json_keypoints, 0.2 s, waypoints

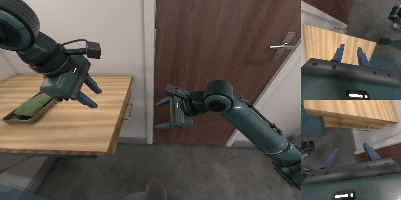R 425 -20 869, 37 62 -69, 88 1 47, 75. L 387 177 974, 36 -19 -91, -93 0 -37, 40. Base. Head 2 38. Camera 116 3 1179, 79 3 -61, 4 -100 0
{"right": {"points": [381.0, -94.7, 952.1, 383.2, -20.3, 846.8, 466.6, -19.6, 891.5]}, "left": {"points": [343.7, 199.6, 1083.1, 359.0, 176.6, 962.6, 414.7, 176.6, 984.5]}, "base": [0.0, 0.0, 0.000], "head": [0.036, 0.662]}

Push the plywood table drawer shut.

{"done": true}
